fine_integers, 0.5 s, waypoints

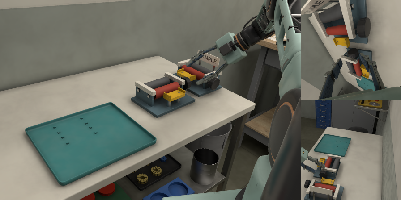R 729 -128 108, 35 60 -72, -67 -38 -64, 68. Camera -166 258 517, 84 -20 -50, -19 -98 7
72935,-12790,10835,-21303,10579,-660,6844

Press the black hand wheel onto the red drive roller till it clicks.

72070,-13473,15812,-21296,10553,-589,6842
